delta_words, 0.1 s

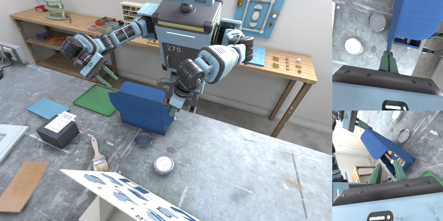R -228 475 685, 75 61 -27, -65 61 -45, 34. L 38 528 549, -24 97 11, 37 -1 93, 2. Base. Camera 698, 2 69 73, 100 -2 0

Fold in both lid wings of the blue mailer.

R left 8 down 3 near 7 tipnear 6 ccw 16 tipleft 19 L down 1 tipaway 0 close 2 B500500500
